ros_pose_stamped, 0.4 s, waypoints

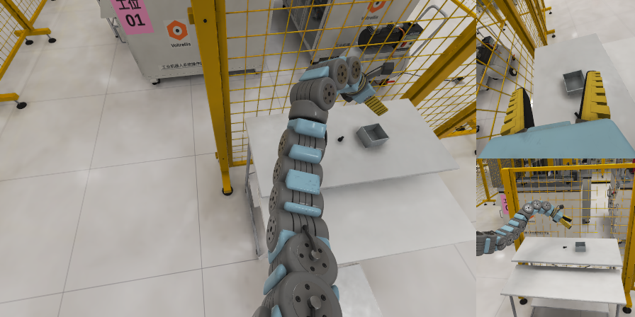R 709 -535 928, 4 -81 -58, -100 -5 0, 92. Camera 284 -10 1429, 47 -8 -88, -16 -99 0
pose: {position: {x: 0.7087, y: -0.5349, z: 0.9276}, orientation: {x: 0.646, y: -0.612, z: 0.329, w: 0.315}}
gripper: {position: 0.0916}

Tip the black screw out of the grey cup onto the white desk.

finished: true
